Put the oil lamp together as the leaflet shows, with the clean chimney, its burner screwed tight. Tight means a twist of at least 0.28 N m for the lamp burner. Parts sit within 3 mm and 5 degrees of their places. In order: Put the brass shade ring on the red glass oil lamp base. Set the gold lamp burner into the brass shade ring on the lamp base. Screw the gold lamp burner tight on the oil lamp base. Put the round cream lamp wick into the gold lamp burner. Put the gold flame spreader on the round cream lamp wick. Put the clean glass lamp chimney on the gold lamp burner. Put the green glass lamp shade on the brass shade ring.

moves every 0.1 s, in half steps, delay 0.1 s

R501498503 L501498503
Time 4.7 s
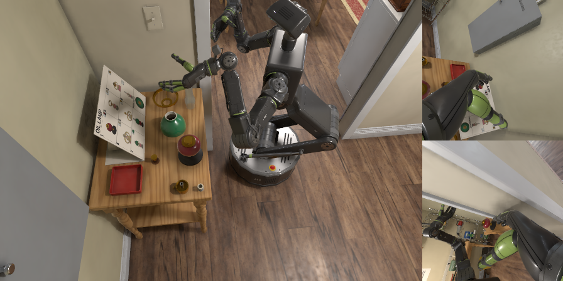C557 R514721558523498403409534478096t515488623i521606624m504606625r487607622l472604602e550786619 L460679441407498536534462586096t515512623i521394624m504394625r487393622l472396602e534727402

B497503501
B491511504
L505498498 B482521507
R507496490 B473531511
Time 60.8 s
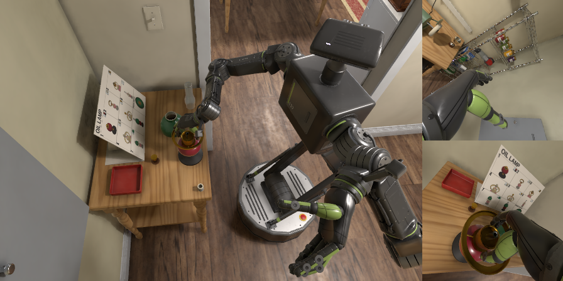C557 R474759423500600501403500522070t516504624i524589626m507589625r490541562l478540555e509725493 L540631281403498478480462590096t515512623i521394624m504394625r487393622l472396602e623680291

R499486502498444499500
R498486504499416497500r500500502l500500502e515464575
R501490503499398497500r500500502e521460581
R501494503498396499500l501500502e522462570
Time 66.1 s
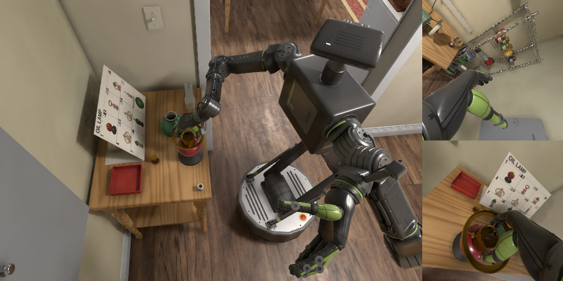C557 R474758423501600501400501506070t516504625i524589625m506589625r491539563l478539557e509723496 L540632281403498478480462590096t515512623i521394624m504394625r487393622l472396602e623680291

R500490504498400499500r500501501l500500502e522462579
R501494503498396499500r500501501
R499494502498400499500l501500501e516462551
R499496502498406499500r499500501
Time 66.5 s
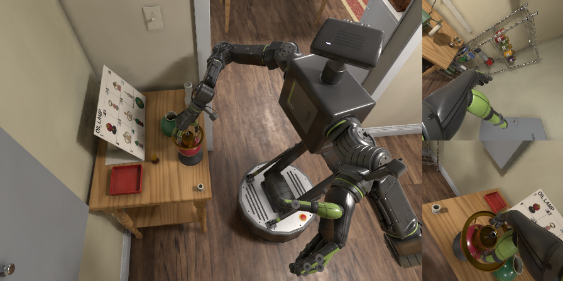C557 R474757423501600502421501439070t516504625i524589625m506589625r491540565l478539559e513715511 L540631282403498478480462590096t515512623i521394624m504394625r487393622l472396602e623680291

R499496502498412499500l500500501
R500498500498416499500
R500498500496416498500
R502498501498412499500
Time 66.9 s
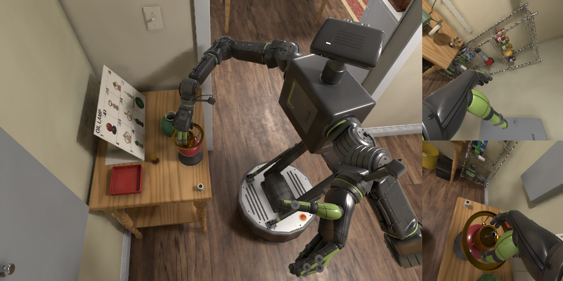C557 R474757423500600501475501403070t516504625i524589625m506589625r490540566l478539560e513711514 L540631282403498478480462590096t515512623i521394624m504394625r487393622l472396602e623680291

R501500503498408499500t500501500i500499500
R502502501498400499500t500507500i499496500m500496500r500501499l501500499
R502504501500400500500t500501500i500499500m500499500r500501500l501500500
R503508499500420500500t500509500i500495500m500495499r500500499l500500499
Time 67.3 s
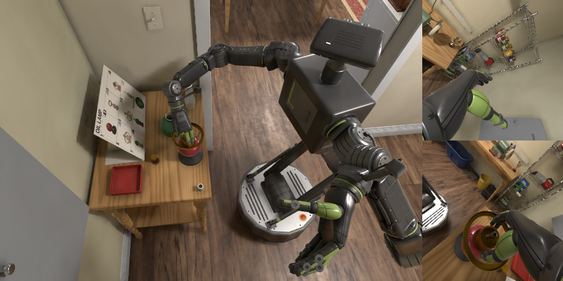C557 R473757423500600500545500411064t516508625i523587625m506587625r490540565l479539559e508712503 L540631282403498478480462590096t515512623i521394624m504394625r487393622l472396602e623679291

R502510501500448500500t499504500i500495500m500495500r500500501l500500501
R503506504500474500500
R503500504t500503500i500495500m500499501
Rt500504500i500498500m500498500l500500499
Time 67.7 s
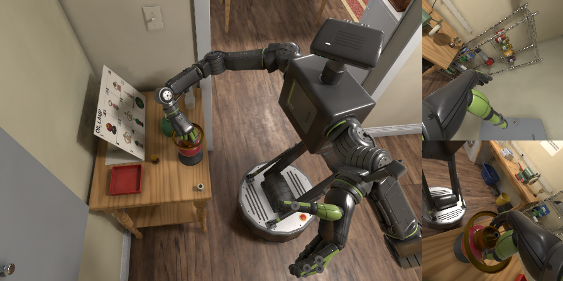C557 R473759423500600500572499430056t515512625i524583625m506583625r490540566l479539560e504712492 L540631281403498478480462590096t515512623i521394624m504394625r487393622l472396602e623679291

Rt501512499i500495500m500494499r500500497l500500498
Rt501520497i499491499m500490498l501500497
Rt501521496i499490499m500489497r500500497
Rt502522496i499488499m500487497r500500497l501501497
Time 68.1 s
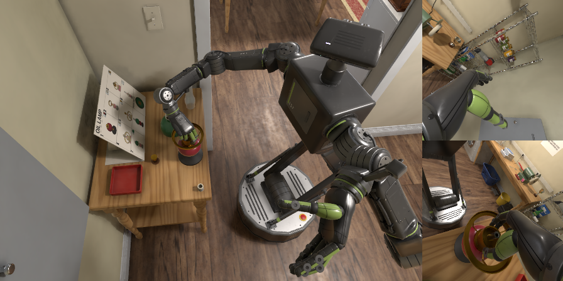C557 R473759423500600500572500430052t515514624i524581625m506582625r490540563l479539557e504712492 L540631282403498478480462590096t515512623i521394624m504394625r487393622l472396602e623679291

Rr500500497
Rr500500497l500500498
Rr500500497l500500498
R501498503500506500500e501494507
R501498503500526500500r500501497l500501498
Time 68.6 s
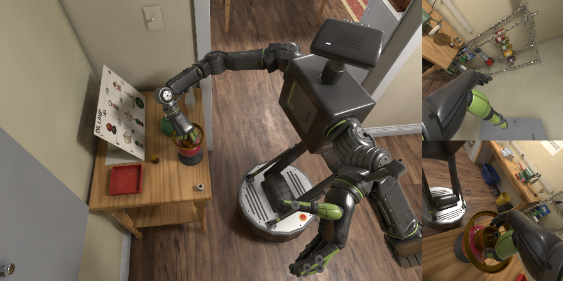C557 R473759423500600500572500430052t515514624i524581625m506582625r490540560l479540554e504712492 L540631282403498478480462590096t515512623i521394624m504394625r487393622l472396602e623680291

R500498504502550501500
R500500504502574501500
R500500504499590502500r500501499l500501498
R499500506499594502500e533494571
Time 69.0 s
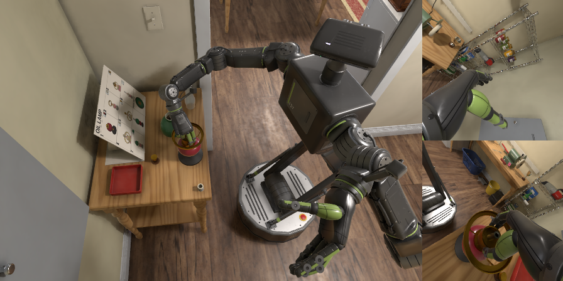C557 R474759423501600501543501410052t515514624i524581625m506582625r490541557l478541552e507713501 L540631281403498478480462590096t515512623i521394624m504394625r487393622l472396602e623680291

R499500506499594502500
R500500504501588503500r500501499
R500500504501586503500
R499500506500586500500
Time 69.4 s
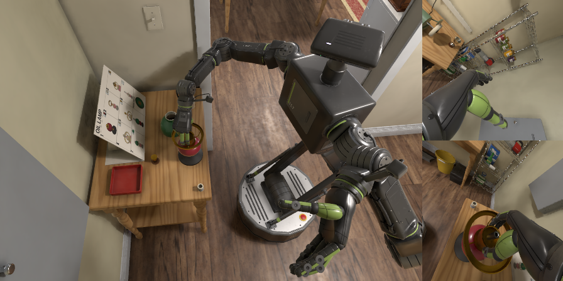C557 R474759423500600501476501403052t516515624i524581626m506582625r490542556l478542551e513711513 L540631281403498478480462590096t515512623i521394624m504394625r487393622l472396602e623680291

R499500506500586500500
R500500504502588501500
R500500504502594501500
R500500504502600501500
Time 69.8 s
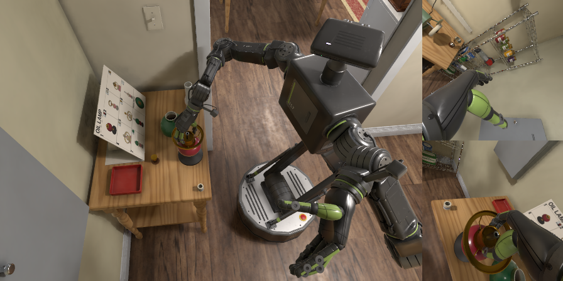C557 R474759423501600500422501437052t517515624i525581626m506582625r490542556l478542551e513714513 L540631281403498478480462590096t515512623i521394624m504394625r487393622l472396602e623680291

R500500504502602501500t499521496i498488498r499501500
R500500504502592501500
R500500504502568501500
R502500505502544501500t499514498i499493499m500494499
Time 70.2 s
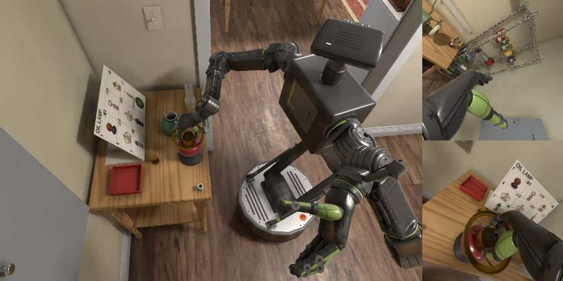C557 R474759422501600500400501505052t517514624i524580625m506581625r490543556l478542551e509721498 L540631281403498478480462590096t515512623i521394624m504394625r487393622l472396602e623679291

Rt500503500i500499500m500499500
Rt501499500i500502500m500502500
R502498505500500500500t500497500i500504500m500504500
Rt499493500i500508500m500509500r500499501l500499501
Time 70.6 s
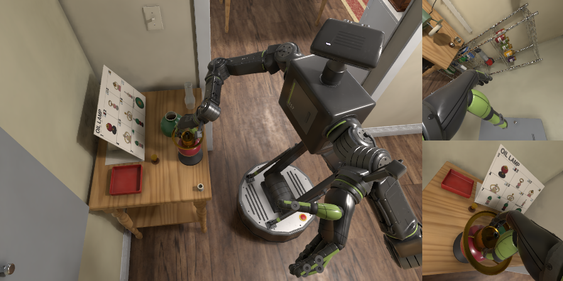C557 R474759423500600500403500525055t518512624i525581625m506581625r489543556l478542551e508723493 L540631281403498478480462590096t515512623i521394624m504394625r487393622l472396602e623679291

Rt498492500i499507500m500506500r501498503
Rt498495500i499504500r501498507l501498505
R503498499t498499500l501499503
R502496501500490500500r500499503l501499506
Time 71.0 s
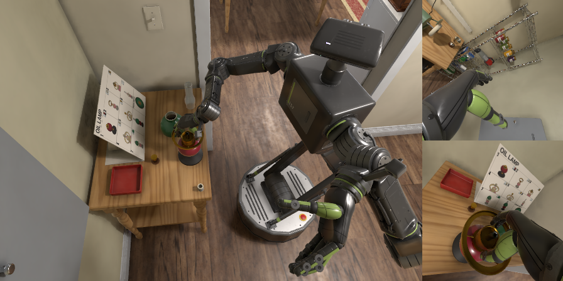C557 R474759423500600500403500525070t516504625i524589625m506588625r490541559l478540553e508723493 L540631282403498478480462590096t515512623i521394624m504394625r487393622l472396602e623680291

R502490501500468500500r500500502
R501486503501442498500r500500502l500499504
R500488504499414497500l500500502
R500490504498396499500r500500502e523462585
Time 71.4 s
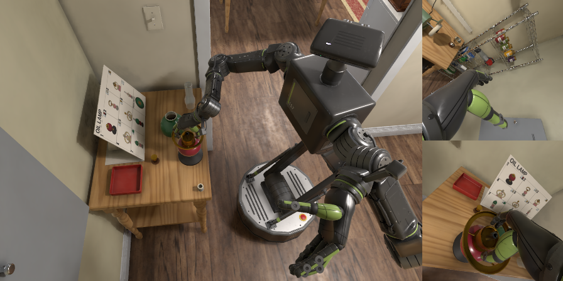C557 R474758423501600501400501501069t515505625i524589625m506588625r490540564l479539558e509721498 L540631281403498478480462590096t515512623i521394624m504394625r487393622l472396602e623680291

R502494505498394499500e523460573
R500496504498400499500e515458553
R499498502498408499500
R499496502496412500500
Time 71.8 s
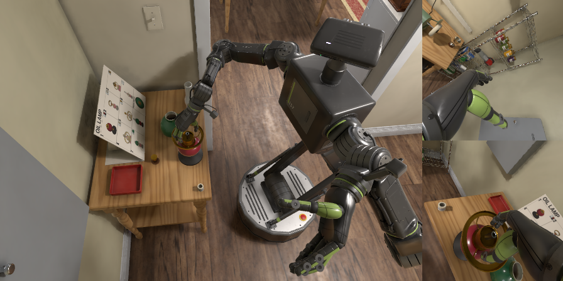C557 R474757423501600502427502431069t515505625i524589625m506588625r491540566l479539560e513712513 L540631282403498478480462590096t515512623i521394624m504394625r487393622l472396602e623680291

R499496502496414498500
R499496502498416499500
R502498501498416499500t500501500i500498500m500499500
R502500501498408499500t500503500m500498500
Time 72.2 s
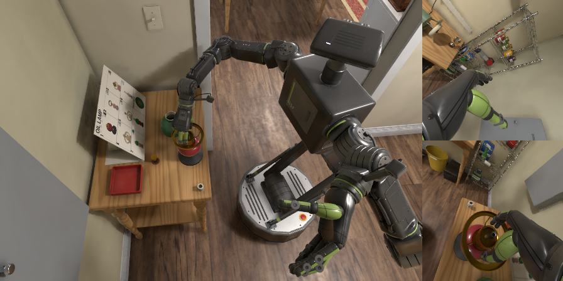C557 R473757423500600501491501400069t515505625i524589625m506588625r491540566l479539560e511710510 L540631282403498478480462590096t515512623i521394624m504394625r487393622l472396602e623680291

R500502500498400499500t500511500i500494500m500495500r500500498l500500498
R502506501498408499500t500504500i500497500m500498500r499500500l501500500
R502510501500430500500t500499500i500499500
R502510501500458500500t500503500i500495500m500495500r500500501l500500501
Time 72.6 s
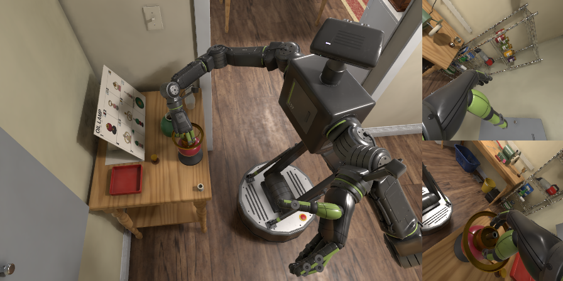C557 R473758423501600500551500414058t515512625i524585625m506585625r490540565l479539559e506712499 L540631282403498478480462590096t515512623i521394624m504394625r487393622l472396602e623680291

R503504504500482500500t500504500
Rt500504500i500495500
Rt500499500i499500500m500501500
R501498503t500507499i500496500m500496499l500500499
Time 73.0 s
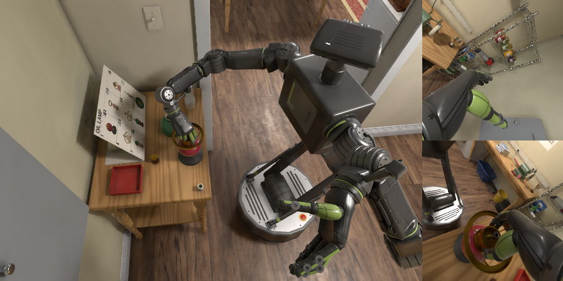C557 R473759423501600500567499425055t515512625i524582625m506582625r490540566l478539560e504712494 L540631281403498478480462590096t515512623i521394624m504394625r487393622l472396602e623680291

Rt501516498i499492499m500492498r500500497l501500497
Rt501522497i499488499m500489498
Rm500489498r500500497l501501497
Rt501521496i499487499m500488498r500500497l501500498
R501498503500510500500t502531493i499483498m500483497l500500498
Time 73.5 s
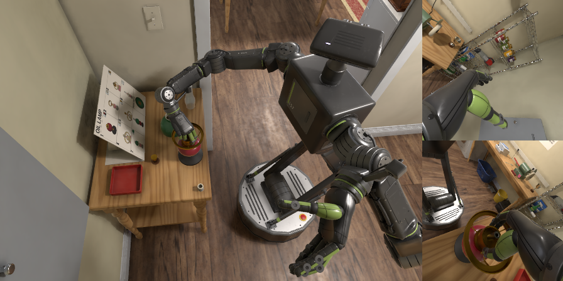C557 R473759423501600500566500425052t515514624i524581625m506582625r490540563l479540556e504712494 L540631282403498478480462590096t515512623i521394624m504394625r487393622l472396602e623680291

R500500504500528500500t502534491i499482497m500482496r500500497l500500498e507496526
R500502504501550503500t503534491i498482497l500500498
R500504504501572503500r500501497l500501498
R497504505500586500500l500501498
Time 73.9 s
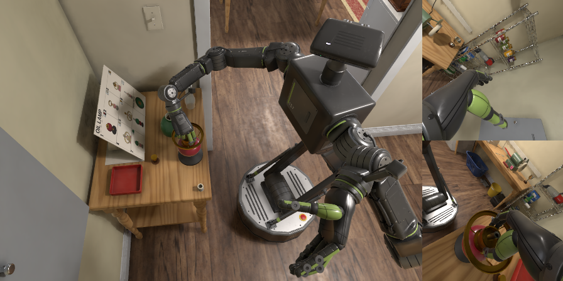C557 R474759423500600501543501410051t515514624i524580625m506581625r491540559l479540554e508712503 L540631281403498478480462590096t515512623i521394624m504394625r487393622l472396602e623680291

R497506505500590500500
R499508506501588503500i498481497r499501498l500501499
R499510506501586503500
R499510506500576500500e517512520
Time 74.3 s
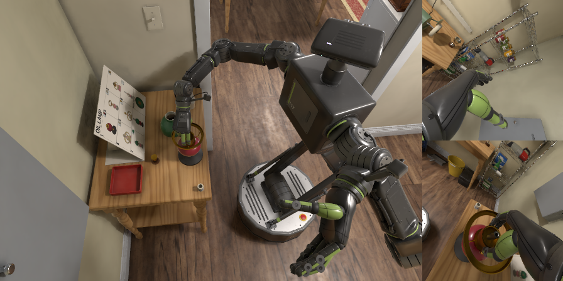C557 R474759423500600500487500401051t516515624i524580625m506581625r490541557l479541552e512711512 L540631282403497478480462590096t515512623i521394624m504394625r487393622l472396602e623680291

R499510506501558498500
R499508506503546499500
R499508506502544501500
R499510506502546501500
